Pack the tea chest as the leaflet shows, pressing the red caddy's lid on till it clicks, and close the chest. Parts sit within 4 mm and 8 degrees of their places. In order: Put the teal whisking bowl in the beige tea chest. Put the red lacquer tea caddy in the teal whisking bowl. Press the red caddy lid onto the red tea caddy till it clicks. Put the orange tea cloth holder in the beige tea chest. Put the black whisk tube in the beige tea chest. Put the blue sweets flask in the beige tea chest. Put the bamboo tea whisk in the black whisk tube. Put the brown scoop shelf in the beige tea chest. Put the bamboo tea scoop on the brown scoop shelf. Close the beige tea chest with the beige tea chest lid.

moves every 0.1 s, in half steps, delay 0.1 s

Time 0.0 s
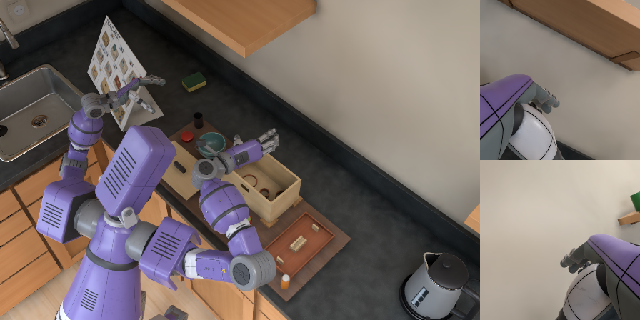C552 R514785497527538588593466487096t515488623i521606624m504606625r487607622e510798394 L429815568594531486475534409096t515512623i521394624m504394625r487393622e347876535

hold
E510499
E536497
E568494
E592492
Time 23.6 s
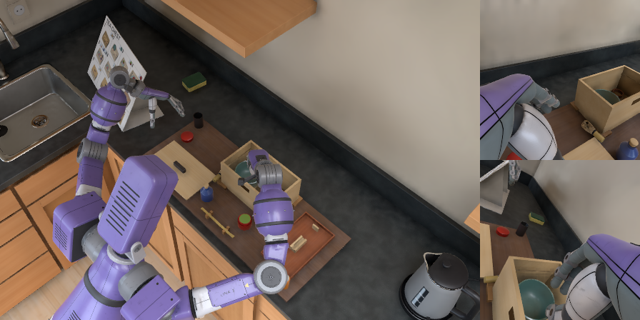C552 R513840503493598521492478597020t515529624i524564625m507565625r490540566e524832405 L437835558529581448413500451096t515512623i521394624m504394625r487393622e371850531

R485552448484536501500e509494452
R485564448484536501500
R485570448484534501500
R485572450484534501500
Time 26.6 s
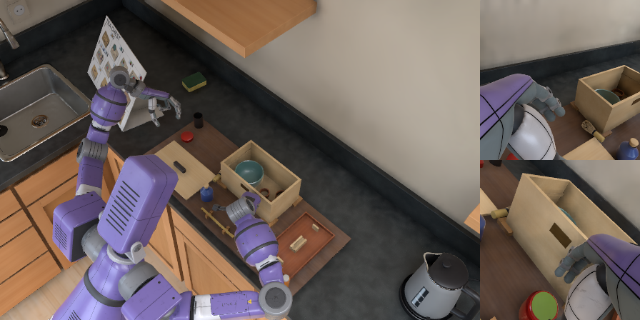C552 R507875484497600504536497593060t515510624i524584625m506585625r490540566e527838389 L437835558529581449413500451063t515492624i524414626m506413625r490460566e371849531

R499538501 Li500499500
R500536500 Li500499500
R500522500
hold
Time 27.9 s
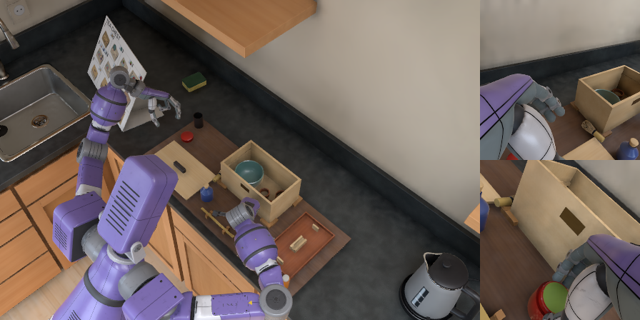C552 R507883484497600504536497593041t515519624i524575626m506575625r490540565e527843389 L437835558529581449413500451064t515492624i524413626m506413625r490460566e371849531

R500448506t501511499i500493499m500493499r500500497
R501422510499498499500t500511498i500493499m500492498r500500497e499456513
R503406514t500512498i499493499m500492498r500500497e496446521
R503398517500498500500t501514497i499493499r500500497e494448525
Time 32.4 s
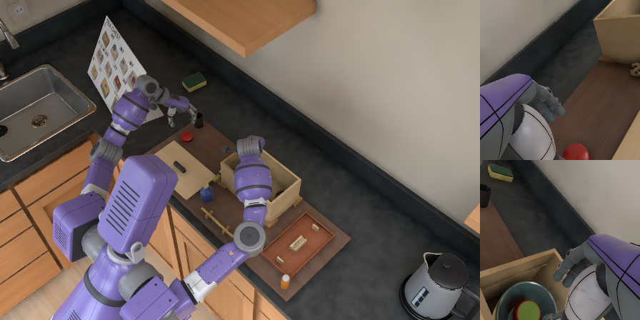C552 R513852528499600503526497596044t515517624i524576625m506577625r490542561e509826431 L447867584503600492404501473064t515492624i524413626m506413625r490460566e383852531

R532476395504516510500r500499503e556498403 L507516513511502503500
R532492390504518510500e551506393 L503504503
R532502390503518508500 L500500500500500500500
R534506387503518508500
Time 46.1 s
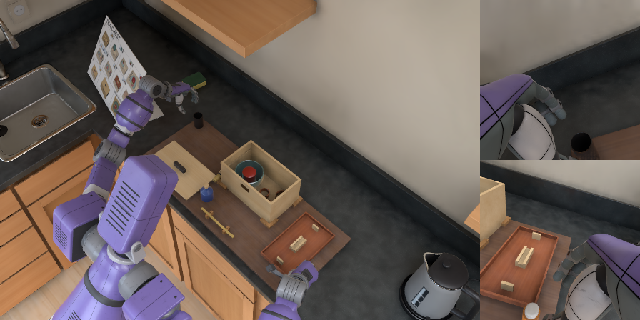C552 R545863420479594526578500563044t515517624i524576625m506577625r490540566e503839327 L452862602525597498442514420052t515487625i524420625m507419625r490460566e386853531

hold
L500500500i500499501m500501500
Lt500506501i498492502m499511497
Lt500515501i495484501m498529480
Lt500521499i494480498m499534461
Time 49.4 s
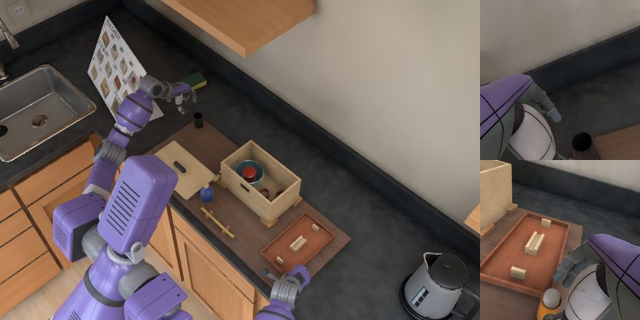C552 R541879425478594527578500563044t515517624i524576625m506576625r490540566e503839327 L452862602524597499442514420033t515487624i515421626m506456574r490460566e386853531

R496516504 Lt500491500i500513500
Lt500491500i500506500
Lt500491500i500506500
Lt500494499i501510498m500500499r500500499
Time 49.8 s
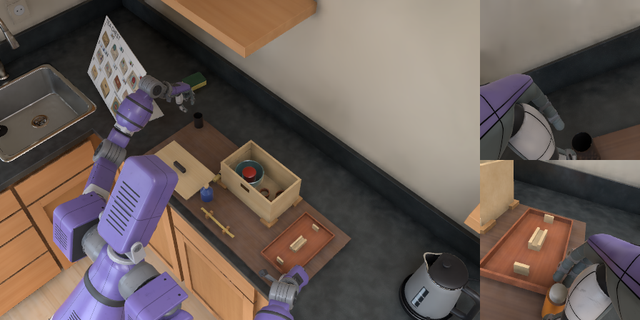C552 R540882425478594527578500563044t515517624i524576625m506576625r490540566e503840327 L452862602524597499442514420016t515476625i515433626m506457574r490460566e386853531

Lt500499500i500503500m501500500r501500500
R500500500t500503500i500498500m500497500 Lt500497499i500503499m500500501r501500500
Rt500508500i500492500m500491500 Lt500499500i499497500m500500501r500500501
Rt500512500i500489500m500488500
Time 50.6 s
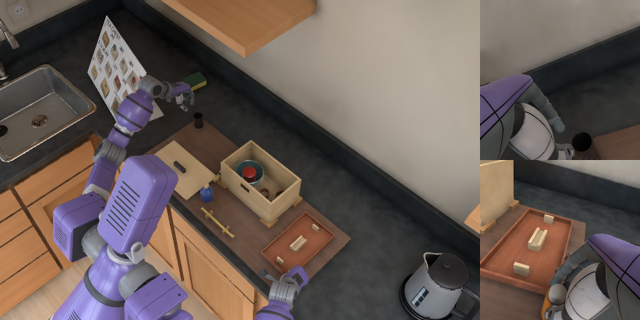C552 R540882425478594527578500563022t515527625i524564626m506564627r490540566e503840327 L452862602524597499442514420009t515471624i515437625m506456575r490460566e386853531

Rt501514496i499496498m500493497r500500497
R500496500t501519495i499493498m499491497
R500470500t501517495m499491496r500500497
R500440500t501517495i499491498m499490496r500500497
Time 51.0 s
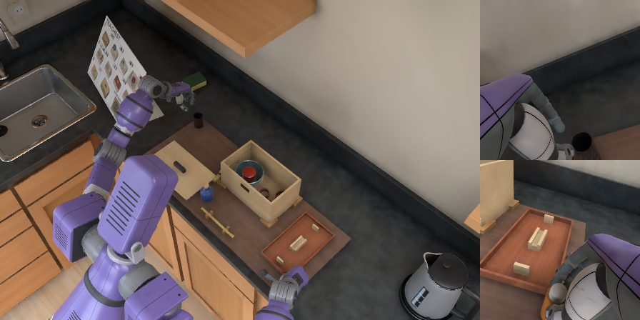C552 R540881425478594527578500563021t515528624i524565625m506564626r490540563e503840327 L452862602524597499442514420009t515471624i515437625m506456575r490460566e386853531

R500414500
R500394503m500490496r500500497
R499388510
R497394523r500501497
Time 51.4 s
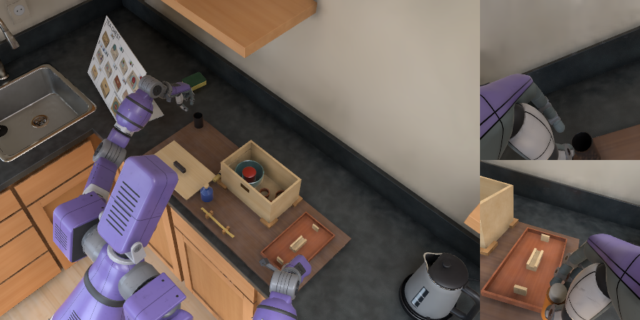C552 R540862426478594527578500563021t515528624i524564625m506564626r490540559e505839329 L452862602524597499442514420009t515471624i515437625m506456575r490460566e386853531

R493418552e549484561 Le500500500
R488442582
R484468603r500501499
R483492613
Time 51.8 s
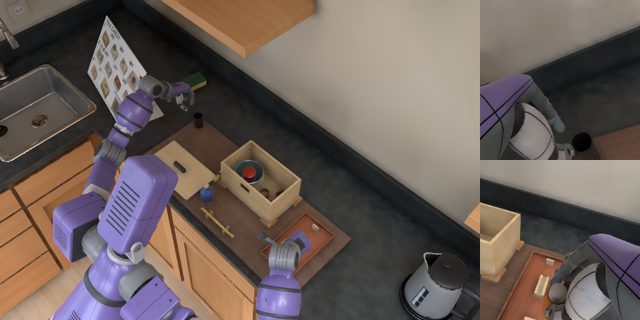C552 R538845439478594527578500563021t515528624i524564625m506564626r490541557e515836342 L452862602524597499442514420009t515471624i515437625m506456575r490460566e386853531

R483500613
R484502612
R483500610e524484598
R483500610e517484599
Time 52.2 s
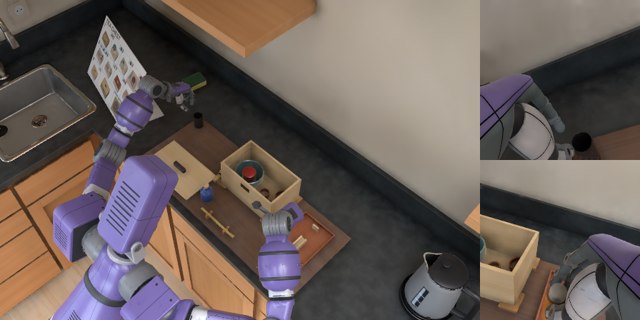C552 R534845463478594526578501563021t515528624i524564625m506564626r490542557e524833364 L452862602524597499442514420009t515471624i515437625m506456575r490460566e386853531

R483500610501500499500e509486600
R484502612e502488602
R483500613e494486605
R484500612e487488603
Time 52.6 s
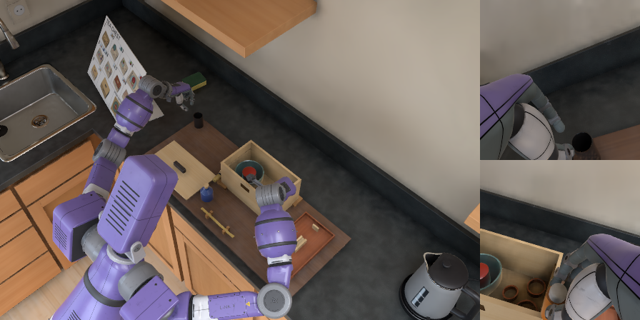C552 R531845487478594526578501563021t515528624i524564625m506564626r490542557e526829386 L452862602524597499442514420009t515471624i515437625m506456575r490460566e385853531

R484498612e478488600
R484500603e473488592
R488502582 Le494496503
R493498558
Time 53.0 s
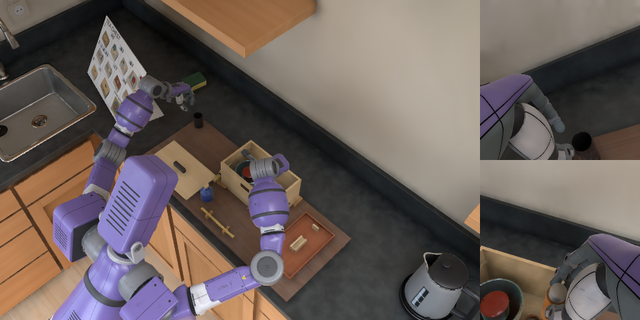C552 R527846510478594526578501563021t515528624i524564625m506564626r490542557e522827408 L452862602524597499442514420009t515471624i515437625m506456575r490460566e386853531

R497498528
R500500508
Rt500517495m500491497r500501499
hold
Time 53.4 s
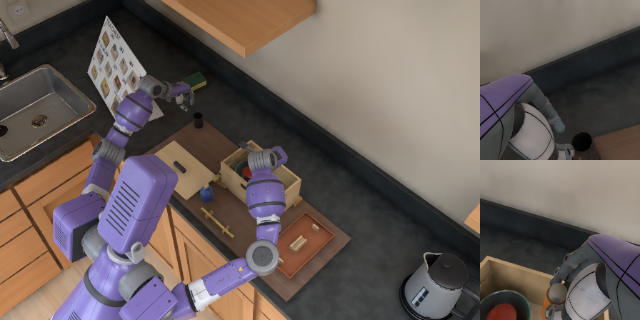C552 R526845516478594526578500563021t515528624i524564625m506564626r490542556e519826416 L452862602524597499442514420009t515471624i515437625m506456575r490460566e385852531

R499504499
R500522500
R501544499
R501564499 L500500500
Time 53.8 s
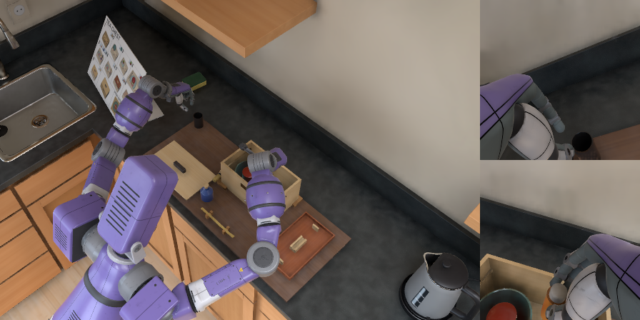C552 R526848516479594527578500563021t515528624i524564625m506564626r490543556e519827415 L452862602524597499442514420009t515471624i515437625m506456575r490460566e385852531

R501576499
R500584500
R500582500e507540490
R500576500e506532486
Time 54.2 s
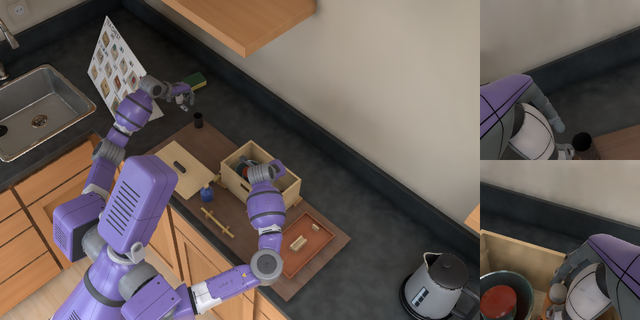C552 R526865516479594527578500563021t515528624i524564625m506564626r490543556e521835413 L452862602524597499442514420009t515471624i515437625m506456575r490460566e385852531

R500560500
R500544500
R500530500
R500524500
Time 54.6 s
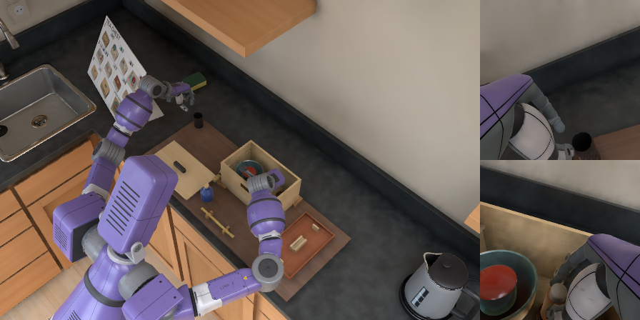C552 R526877516479594527578500563021t515528624i524564625m506564626r490543556e522841412 L452862602524597499442514420009t515471624i515437625m506456575r490460566e385852531

R501522499
R501514499
hold
hold
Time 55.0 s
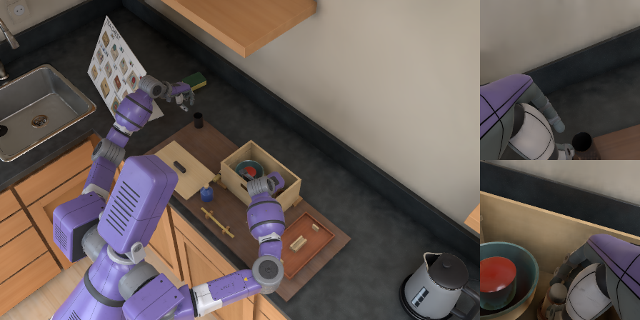C552 R526880516479594527578500563021t515528624i524564625m506564626r490543556e522844412 L452862602524597499442514420009t515471624i515437625m506456575r490460566e385852531

Rt501513497i499493498m500492497
Rt500504499i499498499m500497499
Rt500499500i500501500m500501500
Rt500499500i500502500
Rt500499500i500502500m500502500
Rt500498500i500502500m500503500
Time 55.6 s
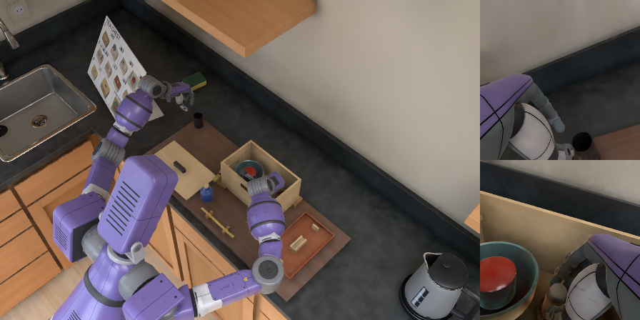C552 R526880515479594527578500563024t515526625i524566625m507565626r490543556e522844412 L452862602524597499442514420009t515471624i515437625m506456575r490460566e385852531

Rt500495500i500505500m500507500r500499502
Rr500499505
Rt500498500m500503499r500497506
Rr500498507
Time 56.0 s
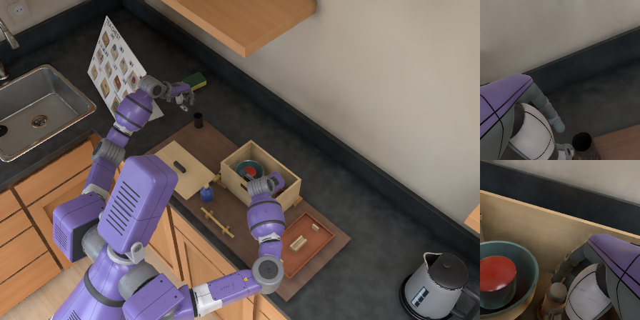C552 R526881515479594527578500563034t515522625i524570625m507572626r490542558e522844412 L452862602524597499442514420009t515471624i515437625m506456575r490460566e385852531

Rr500499505
hold
R500496500i499500500r500500502
R503476497
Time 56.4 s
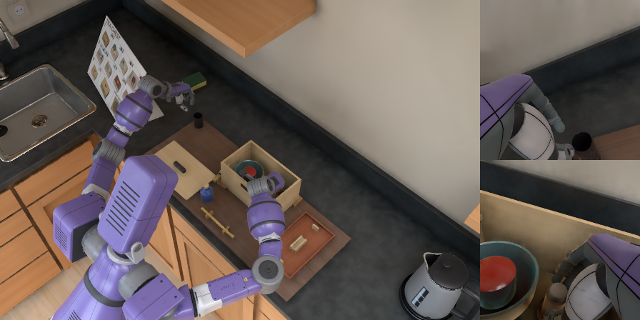C552 R526881515479594527578500563034t515522625i524571625m507572625r490540565e522844412 L452862602524597499442514420009t515471624i515437625m506456575r490460566e385852531

R507450493
R507424490e501460493
R504406493e497450500
R503392492501498501500e496446501
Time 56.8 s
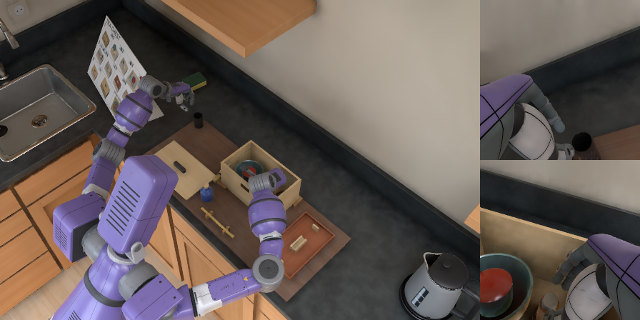C552 R528871514478594527578500563034t515522625i523571625m507572625r490540566e522839411 L452862602524597499442514420009t515471624i515437625m506456575r490460566e385852531

R504394484
R513402459503496503500
R520416435506492506500
R527444411508488509500
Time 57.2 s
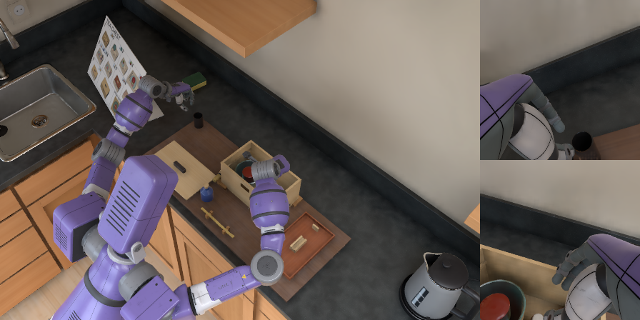C552 R529848510477593528577500564034t515522625i523571625m507572625r490540566e522829409 L451862602525597499442514420009t515471624i515437625m506456575r490460566e385852531

R530464400510488510500
R532478393508488511500e515514398
R532480390508486511500e509514398
R532486390510486510500e502520402
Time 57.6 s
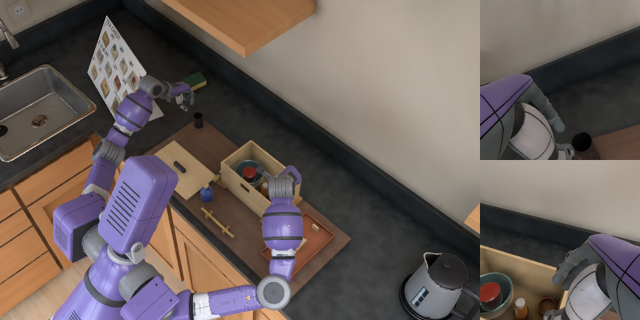C552 R535839489468589532571500570034t515522625i523571625m507572625r490540566e526830390 L452862602525597499442514420009t515471624i515437625m506456575r490460566e385852531

R532494393510486510500e495526407
R533504391508486511500e489528409
R532512398508486511500e486520421
R526518418506490509500
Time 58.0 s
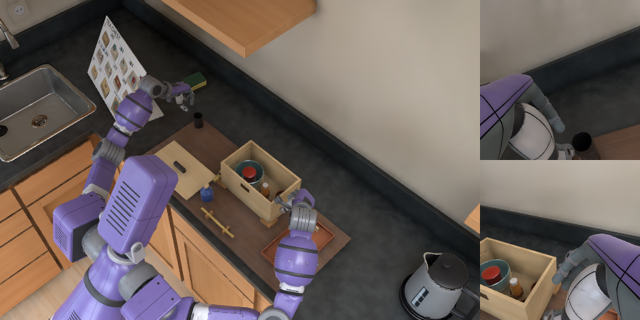C552 R541837466459584535564500577034t515522625i523571625m507572625r490540566e525835369 L452862602525597499442514420009t515471624i515437625m506456575r490460566e385852531

R516516445503494506500
R509510472501496504500
hold
R500502500
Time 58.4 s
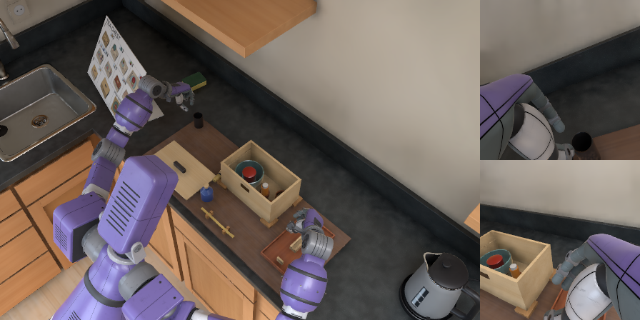C552 R545840453453581535559500580034t515522625i523571625m507572625r490540566e523838359 L452862602525597499442514420009t515471624i515437625m506456575r490460566e385852531

hold
L500502500
L506518500
L510538499
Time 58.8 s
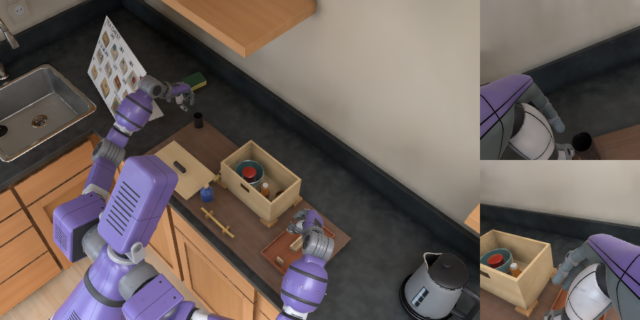C552 R545840453453581535559500581034t515522625i523571625m507572625r490540566e523838359 L452862602525597499442514420009t515471624i515437625m506456575r490460566e385852531

L514554500
L514560500
L514556500
L513546499
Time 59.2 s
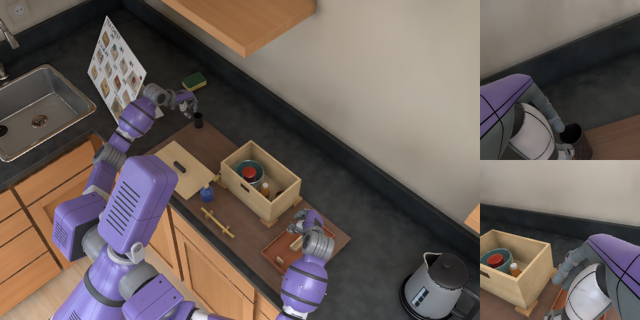C552 R545840453453581535559500581034t515522625i523571625m507572625r490540566e523838359 L454874602524597499442513420009t515471624i515437625m506456575r490460566e385858530

L510536499
L507528499
L503518500
hold
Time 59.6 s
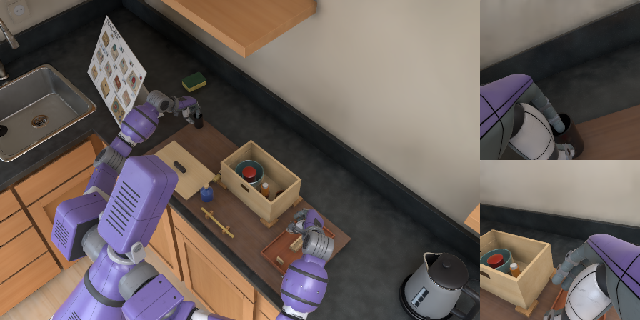C552 R545840453453581535559500581034t515522625i523571625m507572625r490540566e523838359 L456881602524597499442514420009t515471624i515437625m506456575r490460566e385862529

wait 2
Lt500496500i500503500
hold
Lt500496500i501503500
Lt500496500i501503500
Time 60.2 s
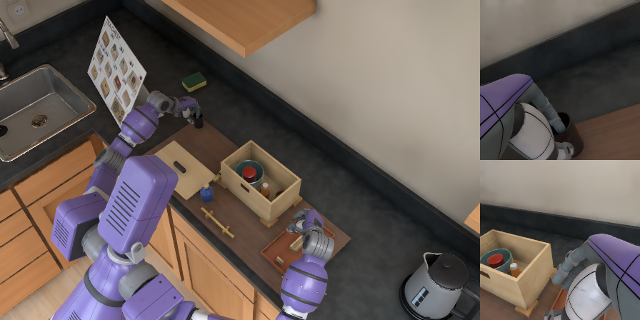C552 R545840453453581535559500581034t515522625i523571625m507572625r490540566e523838359 L456881602524597499442514420005t515468624i515439625m506456575r490460566e385862529

Li500503500
Lt500496500i500503500
Lt500496500i500503500
Lt499496500i500503500
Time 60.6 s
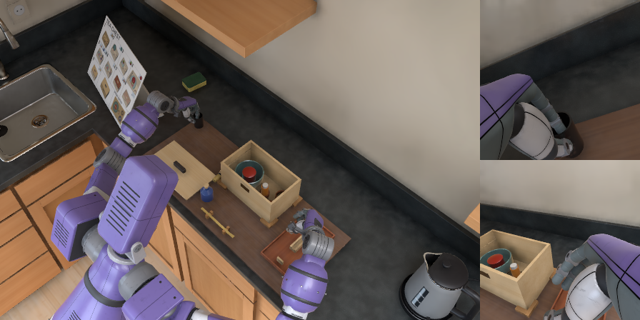C552 R545840453453581535559500581034t515522625i523571625m507572625r490540566e523838359 L456881602524597499442514420000t515464624i516442625m506456575r490460566e385862529

Lt499496500i500503500
Lt500496500i501504500
Lt501500500i500501500
Lt501496498i501504498m500500499r500500499
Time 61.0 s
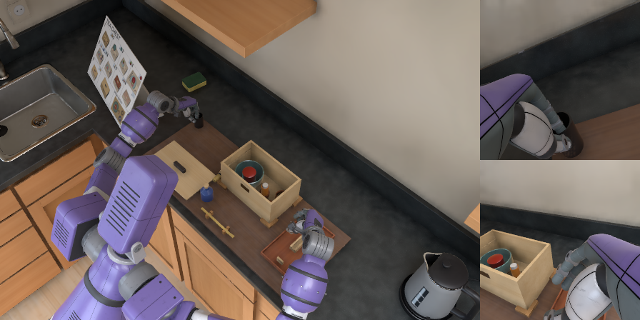C552 R545840453453581535559500581034t515522625i523571625m507572625r490540566e523838359 L456881602524597499442514420000t515460625i516445626m506456575r490460566e385862529

Lt501491497i501508497m500500497r500500497
Lt501489496i502510496
L507488493m500500497r500500497
L517468480500502500500i502510496m500500497r500500497
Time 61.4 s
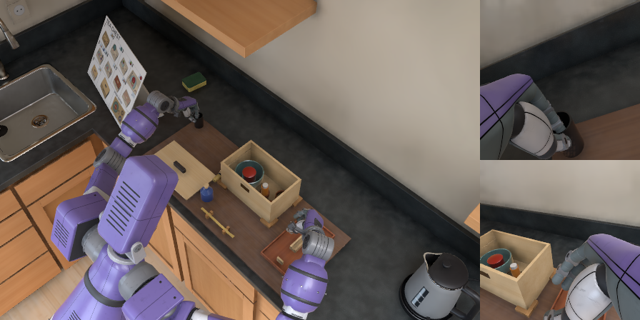C552 R545840453453581535559500581034t515522625i523571625m507572625r490540566e523838359 L456881602524597499442514420000t515459624i516446625m506456572r490460564e385862529

L534452461m500500497r500500497
L551446441500504500500m500500497r500500497
L564444428m500500497r500499497
L565444427500504500500
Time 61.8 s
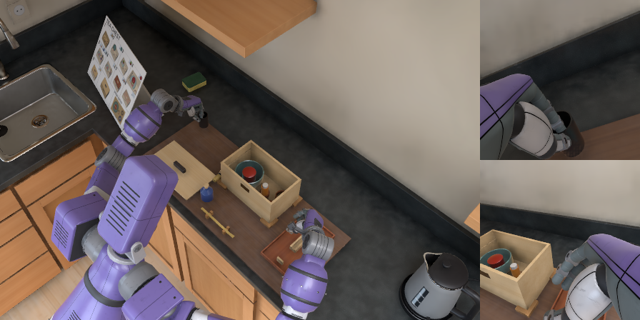C552 R545840453453581535559500581034t515522625i523571625m507572625r490540566e523838359 L463873594525597498440514421000t515459624i517446625m506456569r490460560e387860529

L567446425499504499500m500500497r500499497
L567444425499504499500
L564446425500504500500m500500497r500499498
L565444424500506500500
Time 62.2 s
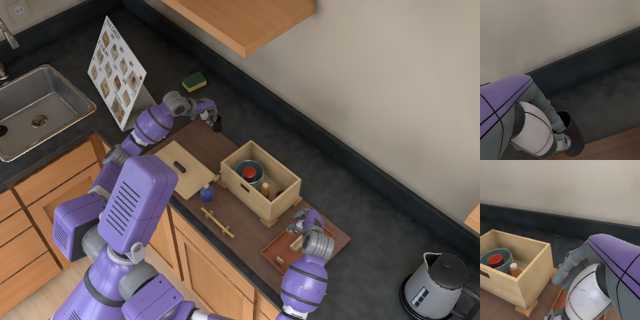C552 R545840453453581535559500581034t515522625i523571625m507572625r490540566e523838359 L478861578525597498438514422000t515459624i517446625m506456565r490458557e395858529

L565446427e554466492
L567444425500504500500m500499499r500499500
R500500500 L568448424500504500500
L568458421500506500500
